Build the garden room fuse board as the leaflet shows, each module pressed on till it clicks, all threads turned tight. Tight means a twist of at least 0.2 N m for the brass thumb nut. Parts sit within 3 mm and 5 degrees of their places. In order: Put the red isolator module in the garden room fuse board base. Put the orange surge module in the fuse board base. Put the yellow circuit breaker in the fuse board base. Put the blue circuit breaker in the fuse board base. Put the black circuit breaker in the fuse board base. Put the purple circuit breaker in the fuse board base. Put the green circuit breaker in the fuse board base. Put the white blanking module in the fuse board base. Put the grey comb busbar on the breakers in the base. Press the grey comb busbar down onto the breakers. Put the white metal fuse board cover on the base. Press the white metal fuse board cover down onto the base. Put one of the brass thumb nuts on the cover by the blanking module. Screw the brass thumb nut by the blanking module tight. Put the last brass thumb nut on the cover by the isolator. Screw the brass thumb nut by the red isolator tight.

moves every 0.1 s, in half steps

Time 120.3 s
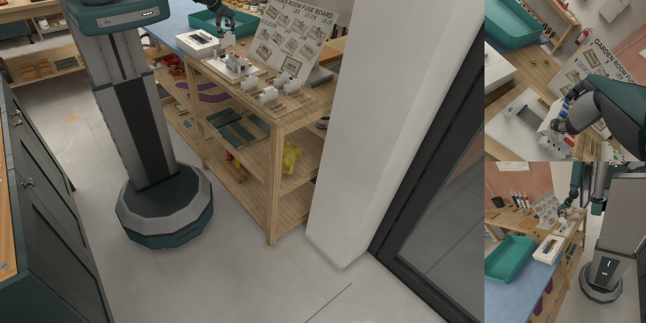C543 R478619588500600500581500559026t515518624i515573625m507545563e434482552

R513512483500504500500
R525528469498508500500
R523544471
R513552483500504500500t502517497i501485497
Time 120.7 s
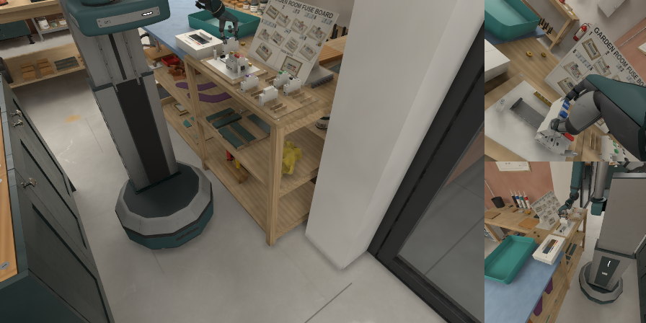C543 R482625584500600499583501555026t515518624i515573625m507545563e439486552

R503552493
R501544496
R502538498
R502536498
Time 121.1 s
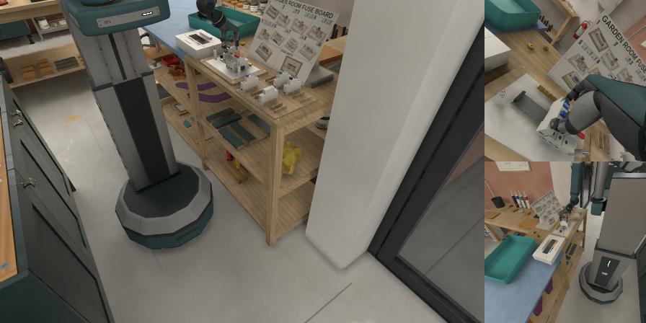C543 R482635583500600499584501555026t515519624i514573625m507545563e444495554

R500532498
R500528498
R500522498
R500522498
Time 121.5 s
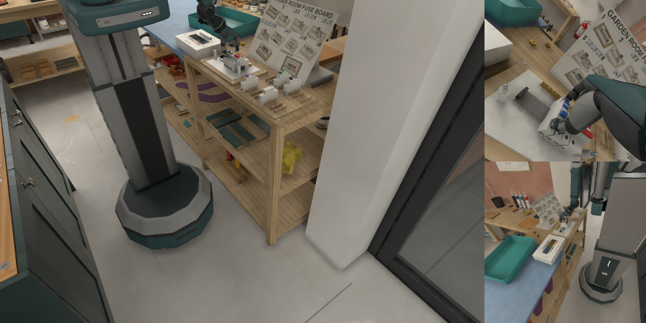C543 R482639583501600500584500555026t515519624i514573625m507545563e446500556

R500518498500500500500
hold
hold
R500506498t501512498i502488498
R500500498t500504500i501496500
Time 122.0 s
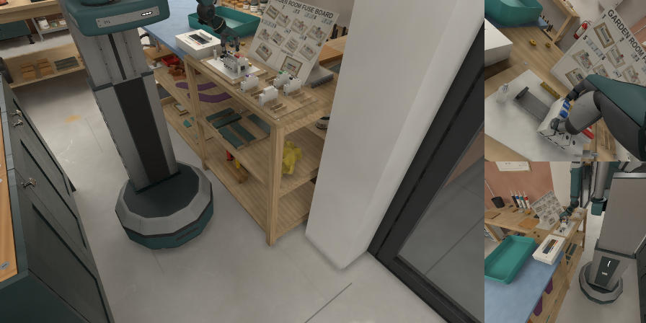C543 R482639583501600500584500555026t515519624i514573625m507545563e446500556

R500498498t500499500i500501500
R500494498t500497500i500503500
R500482498t500495500i500505500
R502468502t500492500i500509500m500499505
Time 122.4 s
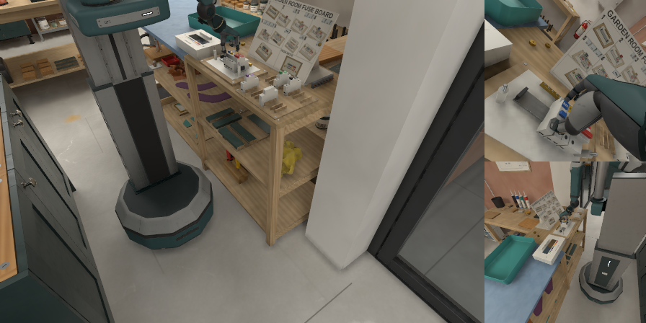C543 R482639583500600500584500555029t515516624i514576625m507545563e446499555

R515458516t500495500m500498507
R531458535500498500500i501504500m500499508
R549474556500496500500m499500506
R556490565500496500500m499500504
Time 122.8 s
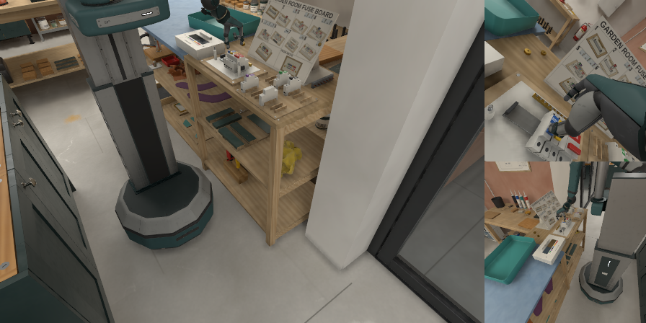C543 R488631590500600500583500556038t515511624i515583625m507543571e443494555

R539498546m500500503
R516498520m500500502
hold
R498500498500500500500
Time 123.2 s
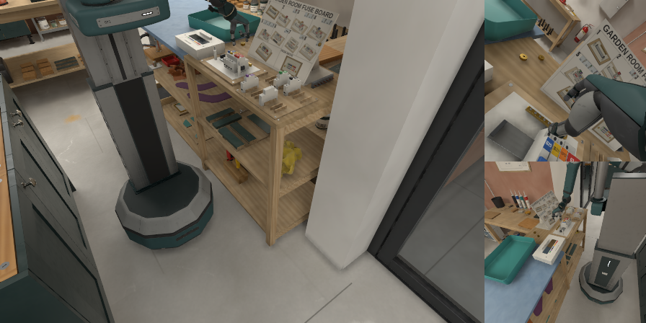C543 R493630596500600500582500557038t515511624i515583625m506543574e443496557

hold
hold
hold
B505500500
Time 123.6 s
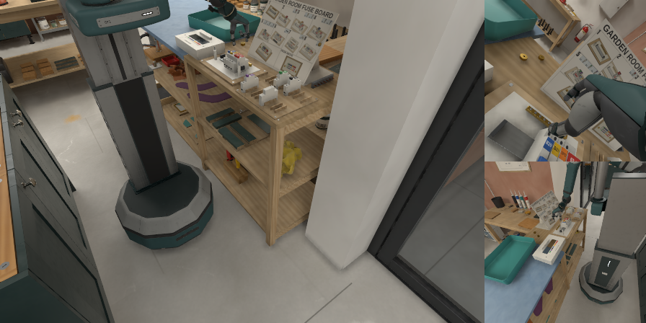C543 R493630596500600500582500557038t515511624i515583625m506543574e443496557

B515500500
B526500500
B536500499
B546500499
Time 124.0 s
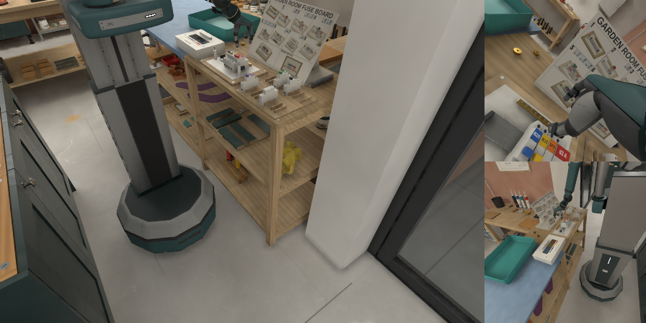C543 R498630588500600500582500557038t516511624i515583625m506543574e449496549

B555500499
B561500500
B566500499
B570500499
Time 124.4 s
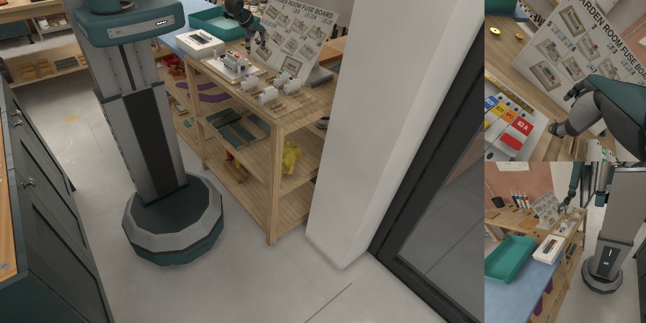C543 R512630568500600500582500557038t516511624i515583625m506543574e463496529

B571500499
B571500499
B569500499
B566500499
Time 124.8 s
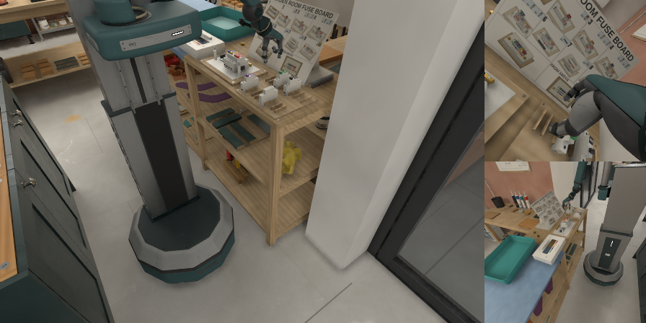C543 R527630547500600500583500556038t515511624i515583625m506543574e479496505

B561500500
B553500500
B544500500
B535500499
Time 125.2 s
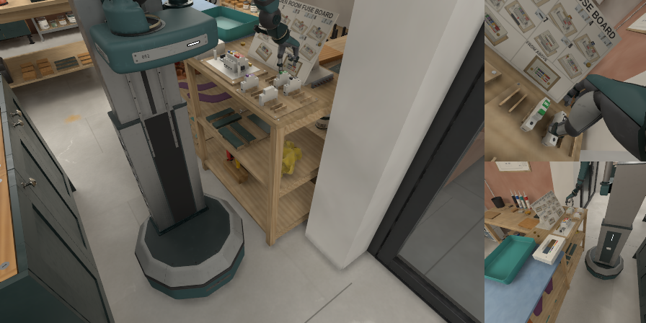C543 R542630525500600500583500556038t515511624i515583625m506543574e492496487

B525500499
B513500500
hold
hold
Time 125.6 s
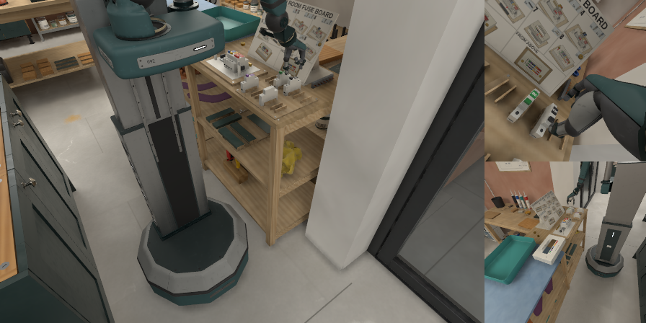C543 R546630519500600500583500556038t515511624i515583625m506543574e496497481

hold
hold
hold
hold
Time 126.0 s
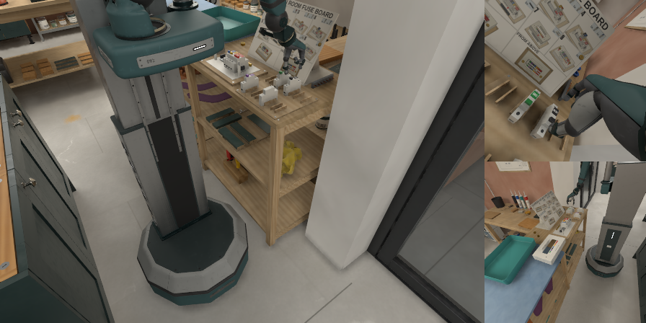C543 R546630519500600500583500556038t515511624i515583625m506543574e496496481

hold
R499526496
R501550494t500505500i500495500
R501558496
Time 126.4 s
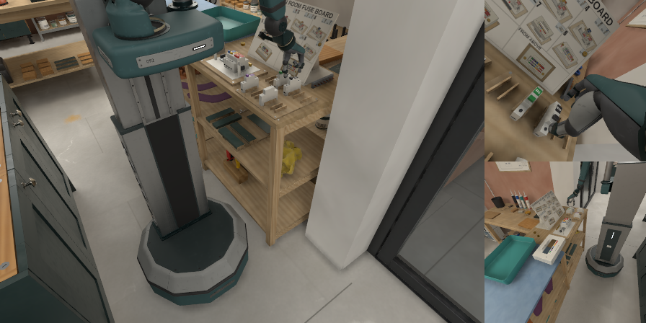C543 R546634519500600500583500556038t515511624i515583625m506543574e498501482

R502544500i500495500
R500526500t500504500i500495500
Rt500504500i500495500
Ri500495500
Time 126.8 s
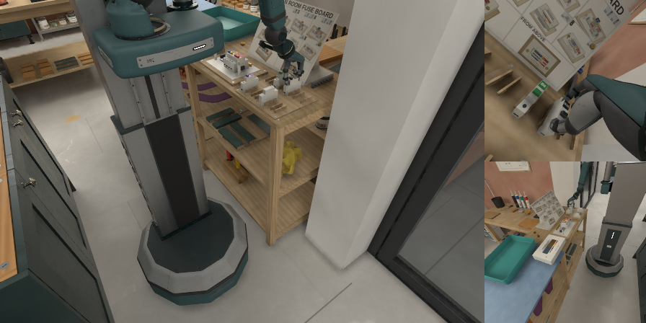C543 R546642519500600500583500556028t515517624i515576625m506543574e500506483

Rt500504500i500495500
Rt500503500i500496500
Rt500509499i500491499m500500497
R498498498t501515498i502485497
R498488498t501515497m500500497
R500472500t501518497i502483496m500500497
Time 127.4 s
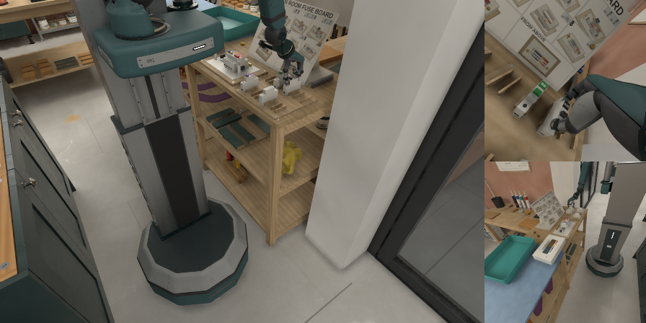C543 R546641519500600500583500556025t515518625i516573626m506543571e500505483

R500438500m500500497
R498406498i501483496m500500497
R482400493m500500497
R463414484
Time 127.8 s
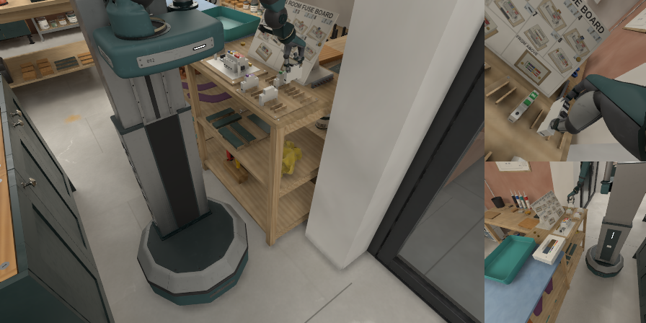C543 R545625518500600500583500556025t515519625i515573626m506543568e494492479

R434450471500498500500m500500497
R416480462500496500500
R438498473m500500497
R474500491
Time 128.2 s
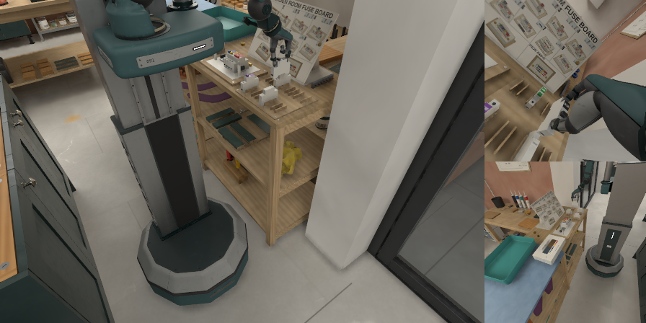C543 R531618512501600501582499558025t515519625i515573625m506543565e487482477

hold
Rm500501499
hold
B495500500
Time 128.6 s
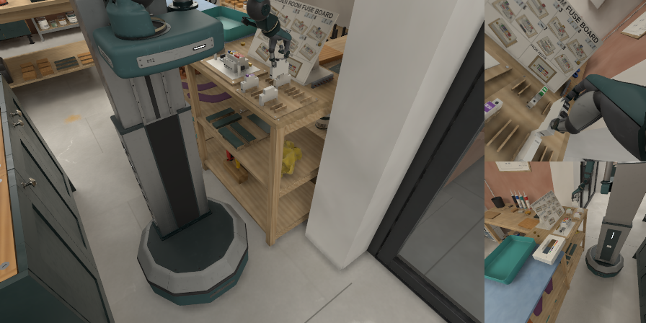C543 R531619513500600500582500558025t515519625i515573625m506544563e487482477

B485500500
B473500500
B463500500
B453500500
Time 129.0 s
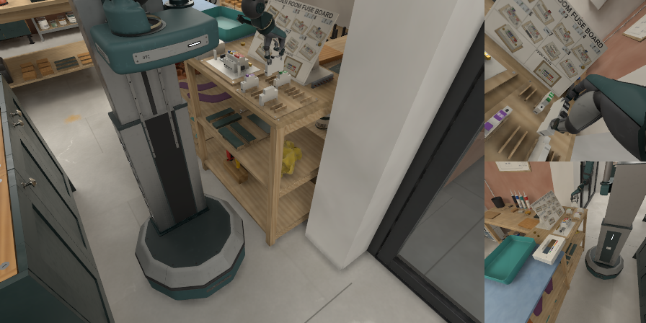C543 R527619518500600501582500558025t515519625i515573625m506544563e482482485

B445500500
B438500500
B433500500
B430500500
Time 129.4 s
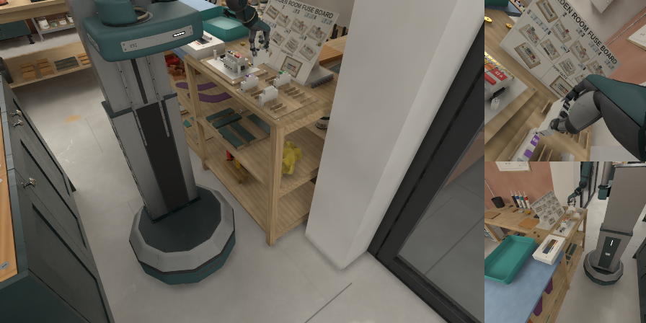C543 R511619541500600500582500558025t515519625i515573625m506544563e468482505

B429500500
B429500500
B432500500
B436500500
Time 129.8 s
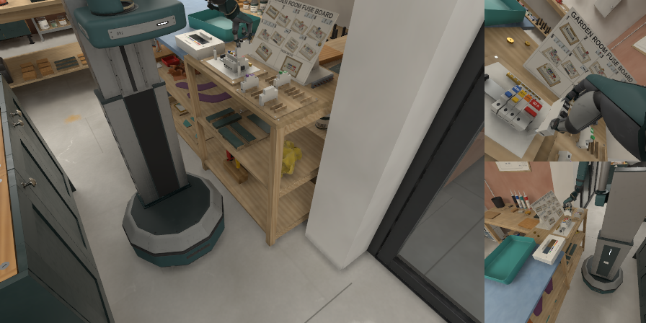C543 R495619564500600500582500558025t515519625i515573625m506544563e451482529

B442500500
B449500499
B458500499
B468500500
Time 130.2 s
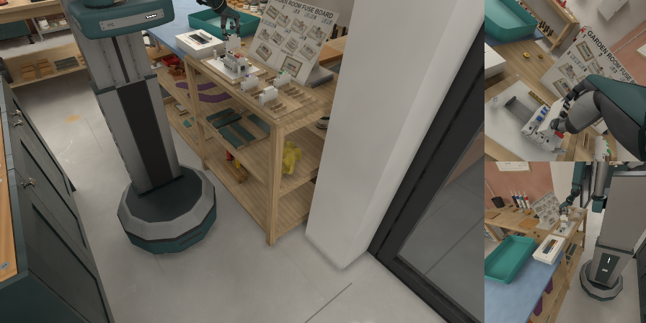C543 R482619582500600500582500558025t515519625i515573625m506544563e439482546

B480500500
B491500500
hold
hold
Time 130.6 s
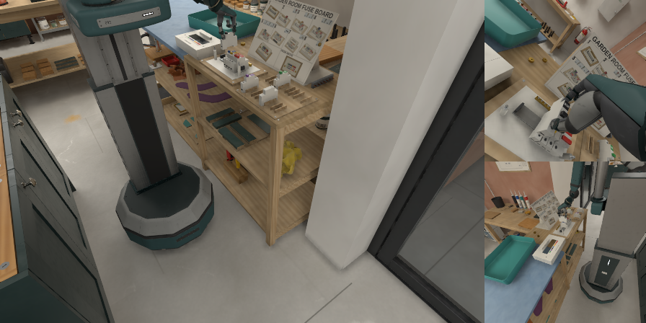C543 R479619586500600500582500558025t515519625i515573625m506544563e436482551

hold
hold
hold
hold
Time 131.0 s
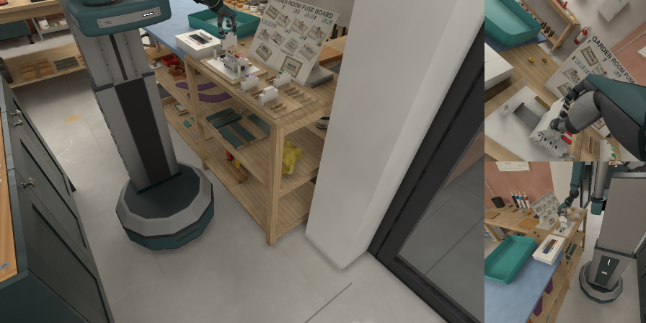C543 R480619586500600500582500558025t515519625i515573625m506544563e436482551

R497506505
R494516511500498502500
R496538509
R500554500500500500500
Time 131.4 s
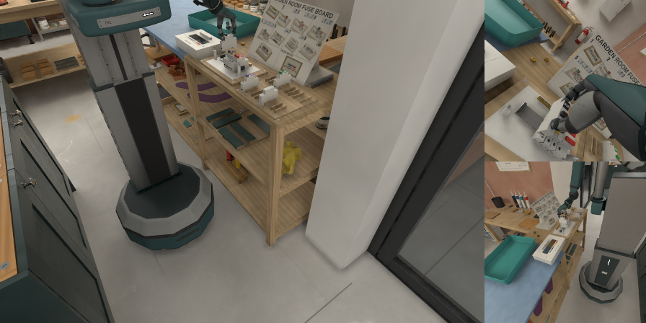C543 R479622588499600500581500558025t515519625i515573625m506544563e438485553

R503556495t500517496m500501500
R501548496502502500500
R502542498
R500538498
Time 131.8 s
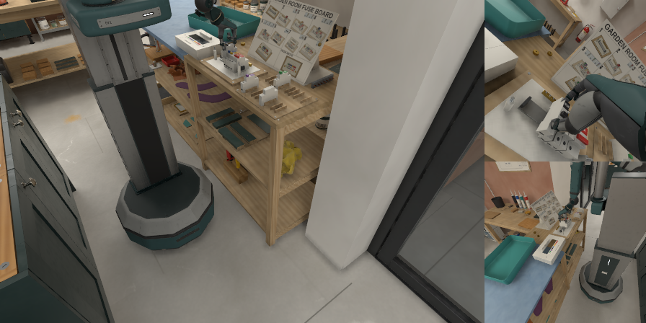C543 R479633587499600501582500557026t515519624i515573625m506545563e443494556

R500534498500500500500
R500530498
R500524498
R500522498
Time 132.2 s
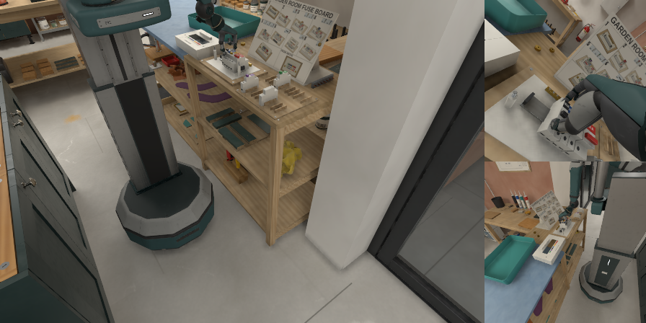C543 R479639587500600501582500557026t515519624i515573625m506545563e445500557

R500520498
R500516498
hold
hold
R500506498t500509499i501492499
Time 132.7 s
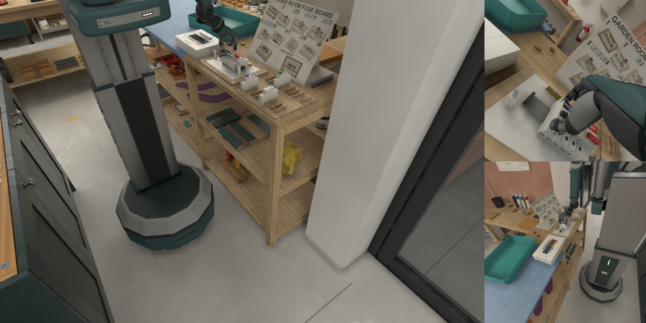C543 R479640587500600501582499557026t515518624i515572625m506545563e445501558

R500500498t500499500i500499500
R500498498t500498500i500502500
R500494498t500496500i500504500
R500482498t500492500i500509500m500499503
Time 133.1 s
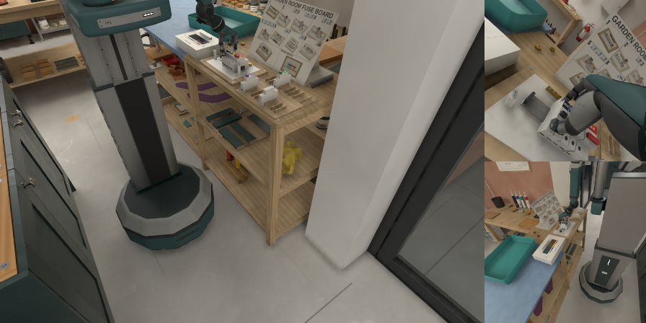C543 R479639587499600501582500557030t516516624i515575625m506545563e445500557

R497470496t499493500i500510500m500499506
R485460486t499497500i500506500
R468458471498498498500m500500506
R451472452498500498500t500501500m500500505
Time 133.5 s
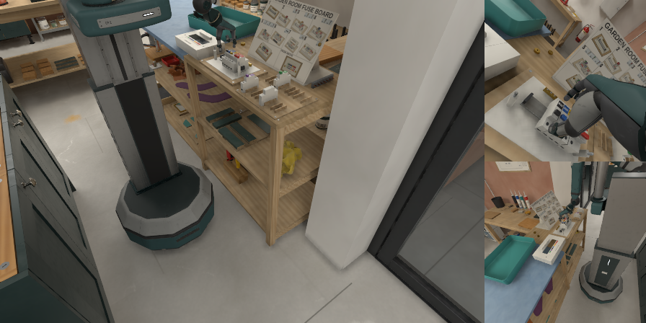C543 R477632584500600500582500558039t515510624i515583625m506544569e442493555

R441490444m500499505
R458498459
R483500485500502502500
hold
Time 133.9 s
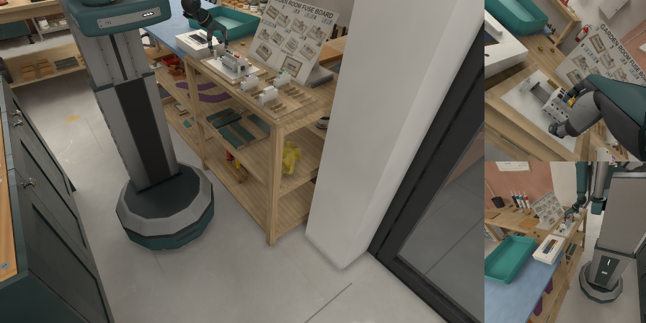C543 R468630576500600500582500557038t515511624i515583625m506543574e441490553

hold
hold
B507500500
B519500500
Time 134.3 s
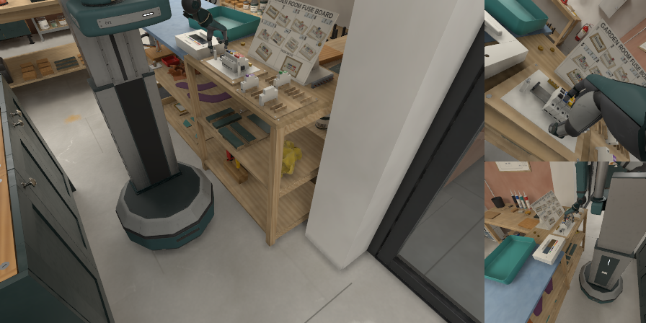C543 R468630576500600500582500557038t515511624i515583625m506543574e442490552

R501500496 B533500500
B545500500
B555500500
B562500500
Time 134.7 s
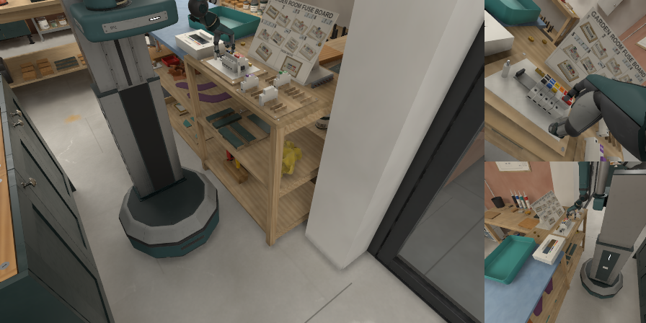C543 R478630562500600500582500557038t515511624i515583625m506543574e451490538

B566500500
B566500500
B562500499
B555500499
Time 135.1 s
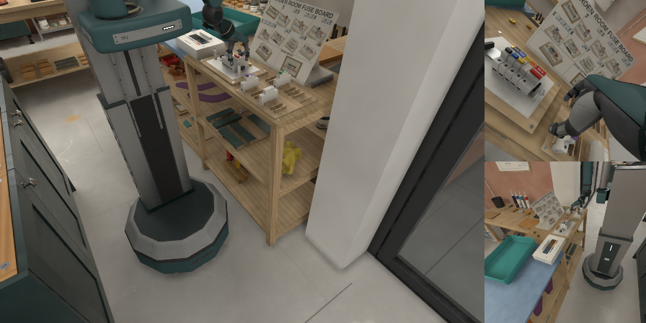C543 R494630539500600500582500557038t515511624i515583625m506543574e467490517

B546500500
B534500500
B521500500
hold
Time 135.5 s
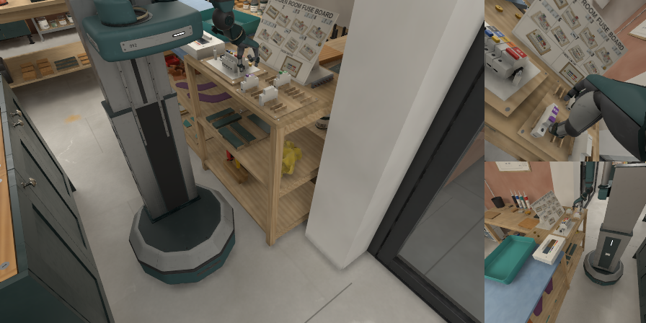C543 R502630528499600500583500556038t515511624i515583625m506543574e475490504

hold
hold
hold
hold
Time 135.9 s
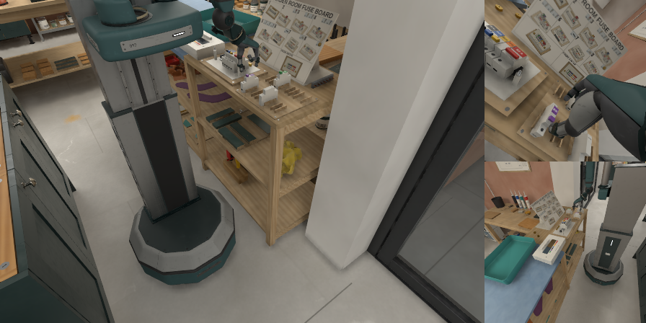C543 R502630527500600500582500557038t515511624i515583625m506543574e475490504

R500526500
R498550502t500505500i500495500
R500558502
R502546500t500505500i500495500
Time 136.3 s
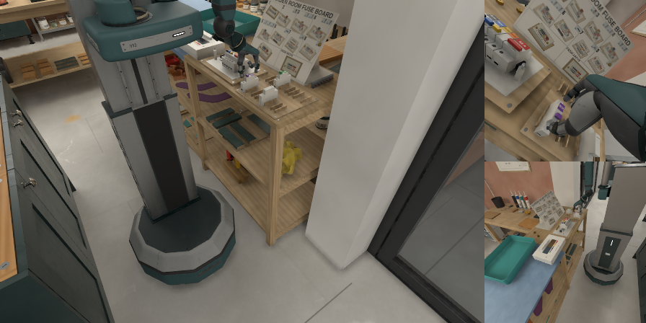C543 R502637527499600500582500557035t515512624i515581625m506543574e479497507

R500526498t500504500i500495500
Rt500503500i500495500
Rt500503500i500495500
Rt500504500i500499500
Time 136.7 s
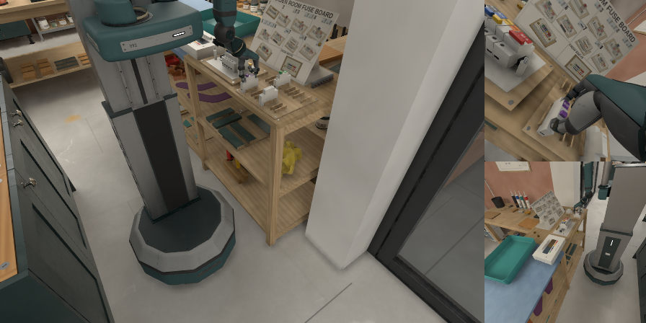C543 R502642527500600500583500557027t515517624i515575626m506543574e480501508

R500500500t500501500i500498500
Rt501506499i501493499m500500499
R500498500t501511498i502486497m500500497
R500488500t501515497i502483496
R500472500i501485497m500500497
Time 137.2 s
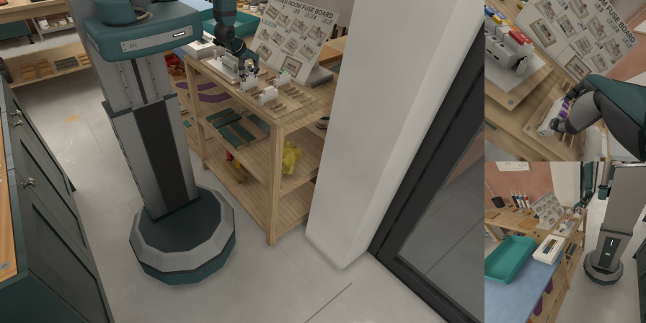C543 R502641527500600500582500557025t515518624i516573625m506543572e480500507

R500440500t501516497i501485497m500500497
R500412502m500500497
R510402508500498500500i502484497m500500497
R524412520m500500497
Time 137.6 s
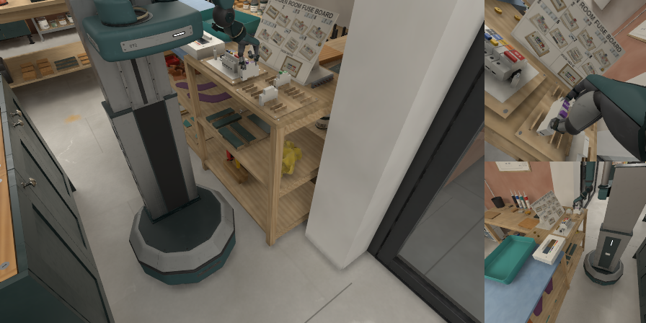C543 R503626528500600500582500557025t516519624i515573625m506543568e473486502

R548446542500498500500
R565478557500498500500m500500497
R551498544
R522500518
